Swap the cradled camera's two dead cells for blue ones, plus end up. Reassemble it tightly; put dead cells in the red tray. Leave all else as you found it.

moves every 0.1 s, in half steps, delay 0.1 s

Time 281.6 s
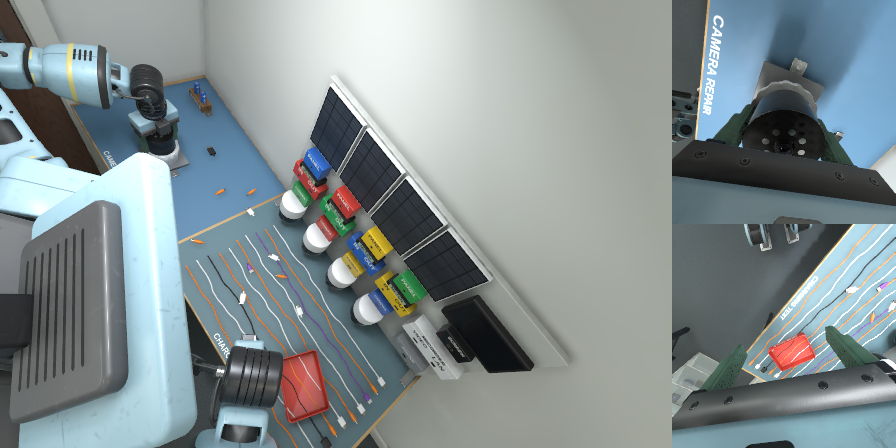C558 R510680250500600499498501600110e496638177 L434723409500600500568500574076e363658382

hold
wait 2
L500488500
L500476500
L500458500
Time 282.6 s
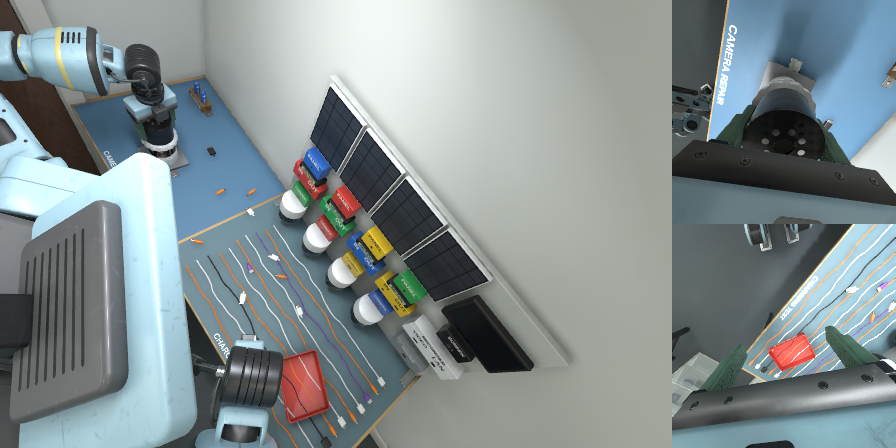C558 R510680250500600499498501600110e496638177 L434705409500600500568500574076e363654381

L516434496500500500500
L547460491
L578484484
L602500479e579496560
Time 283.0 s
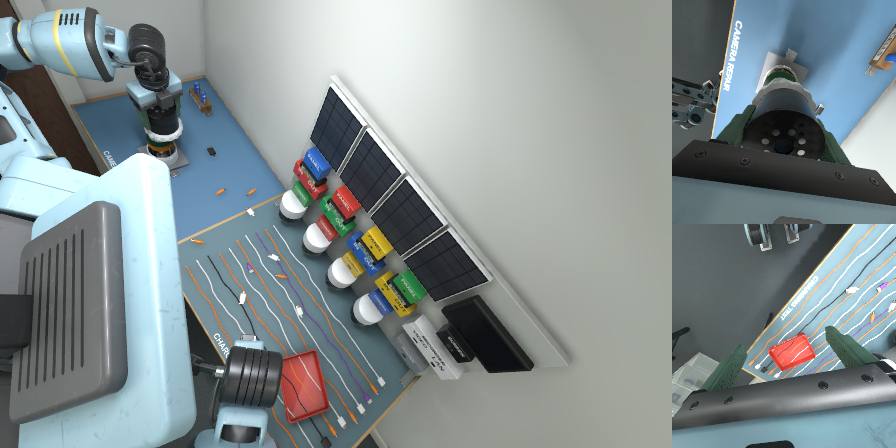C558 R510680250500600499498501600110e496639177 L441695407500600500568500574076e367650383

L614506477499500498500e593508566
L609524479e591514558
L592548481
L561576486
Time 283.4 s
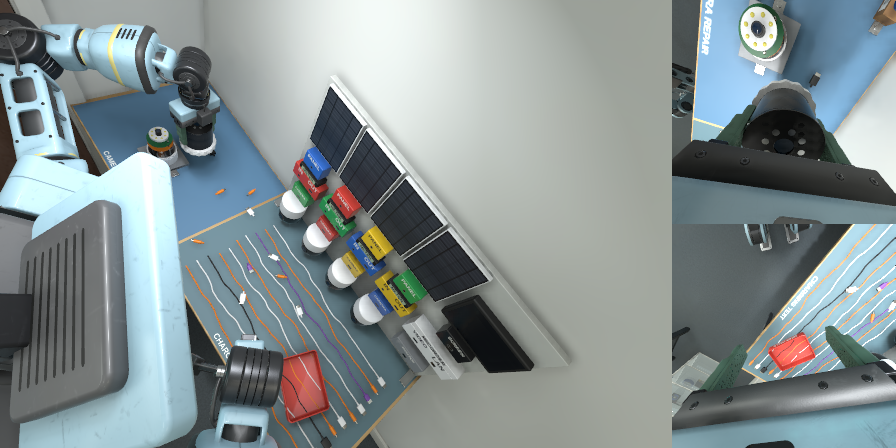C558 R510680250500600499498501600110e496638177 L467701402499600500568500574076e390652398

L529596494
L509602500
L502598499e508516507
L500582500
